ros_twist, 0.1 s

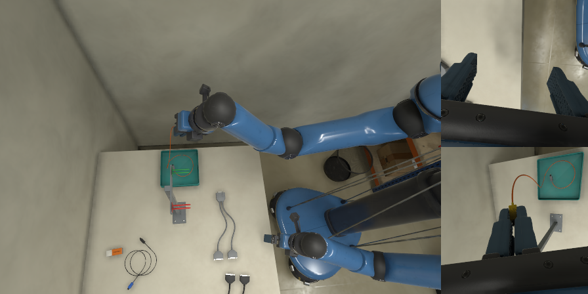R 744 -370 433, 42 -30 -85, -88 7 -46, 9. L 458 0 77, 18 -18 -97, -90 36 -23, 94. Camera 760 -9 1117, -16 -38 -91, -96 26 6

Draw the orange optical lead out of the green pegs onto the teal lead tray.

right_twist: {linear: {x: -0.055, y: -0.084, z: -0.110}, angular: {x: -0.55, y: 0.38, z: 1.01}}
right_gripper: {position: 0.000}
left_twist: {linear: {x: 0.000, y: 0.000, z: 0.000}, angular: {x: 0.00, y: 0.00, z: 0.00}}
left_gripper: {position: 0.094}
